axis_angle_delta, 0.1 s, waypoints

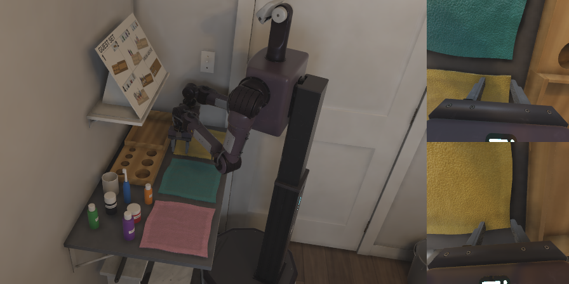R 506 -184 24, 1 0 -100, 95 31 1, 56. L 438 23 23, 0 0 -100, 95 31 0, 55. Base. Camera -305 1380 1160, 32 -76 -57, -90 -43 7

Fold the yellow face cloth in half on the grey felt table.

right position: 0.0 0.1 -0.3; rotation: 0.62 -0.78 0.03 0.2
left position: 0.0 0.1 -0.2; rotation: 0.63 -0.70 0.33 0.3
base: 0.0 0.0 0.0
